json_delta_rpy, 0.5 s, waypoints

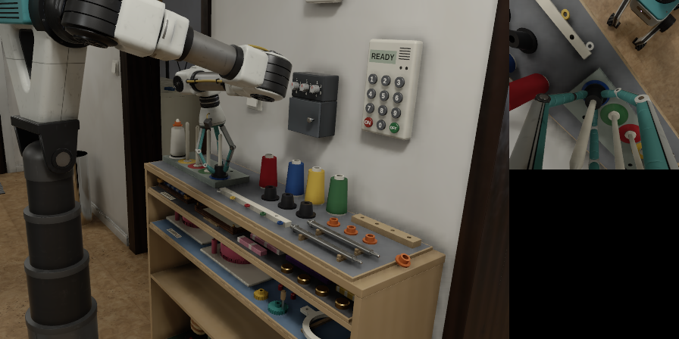R 551 8 61, 15 -5 -99, -13 99 -7, 29, tips 0 -21 199, 19 11 199, -18 10 199. Base. Camera -459 -1007 477, 73 63 -28, 66 -75 3

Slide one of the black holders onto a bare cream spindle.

{"arm": {"position": {"x": -1.7, "y": -7.8, "z": 20.7}, "rotation": {"roll": 0.1, "pitch": 0.1, "yaw": -1.0}, "grip": 0.26, "thumb": {"thumb_x": 0.0, "thumb_y": -11.4, "thumb_z": 1.0}, "index": {"index_x": 8.9, "index_y": 5.3, "index_z": 0.2}, "middle": {"middle_x": -10.2, "middle_y": 5.4, "middle_z": 0.4}}, "base": {"forward": 0.1, "left": 0.0, "turn_left": 0.0}}
